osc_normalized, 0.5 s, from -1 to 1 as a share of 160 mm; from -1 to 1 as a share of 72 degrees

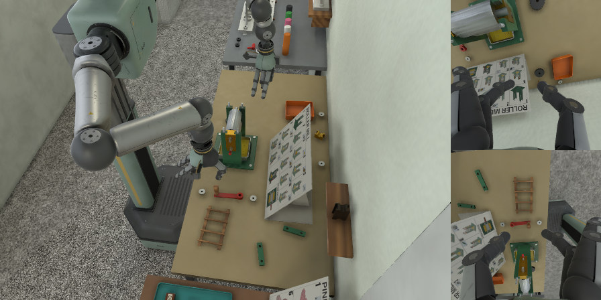R 392 -369 322, 0 0 -100, -100 0 0, 54, tips 0 -37 145, 23 100 131, 0 35 146, -23 102 129. L 559 102 342, 9 -5 -99, 31 95 -2, 39, tips 0 29 145, 23 -96 135, 0 -27 146, -23 -101 131. Base. Camera 595 -995 1277, -13 61 -78, 99 15 -5

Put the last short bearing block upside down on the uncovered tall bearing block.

[0.000, 0.002, 0.001, 0.000, 0.000, 0.000, 0.14, 0.000, 0.000, 0.000, 0.000, 0.000, 0.000, 0.000, 0.000, 0.000, 0.000, 0.000, 0.000, 0.287, 0.396, -0.025, -0.001, -0.024, -0.077, 0.39, 0.000, 0.000, 0.000, 0.000, 0.000, 0.000, 0.000, 0.000, 0.000, 0.000, -0.002, -0.007, 0.000, 0.000, 0.000]
